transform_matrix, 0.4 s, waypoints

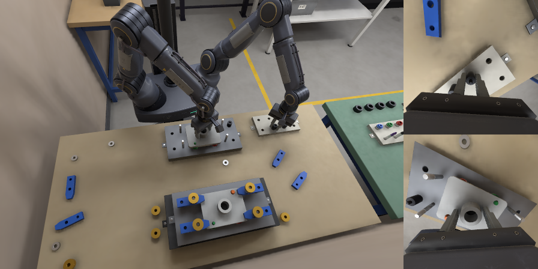R 363 43 75, 0 0 -100, 37 -93 0, 58. L 421 395 41, 0 0 -100, -81 -59 0, 21. Base. Camera 769 -155 833, -45 21 -87, 34 94 6
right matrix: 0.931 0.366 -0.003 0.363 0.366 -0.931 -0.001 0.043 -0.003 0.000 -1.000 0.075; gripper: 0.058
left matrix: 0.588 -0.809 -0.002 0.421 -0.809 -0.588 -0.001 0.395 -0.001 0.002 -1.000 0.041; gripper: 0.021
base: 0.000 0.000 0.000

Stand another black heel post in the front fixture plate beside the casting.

right matrix: 0.931 0.366 -0.002 0.363 0.366 -0.931 -0.001 0.034 -0.003 0.001 -1.000 0.104
left matrix: 0.588 -0.809 -0.003 0.420 -0.809 -0.588 -0.001 0.388 -0.001 0.002 -1.000 0.077; gripper: 0.000
base: 0.000 0.000 0.001
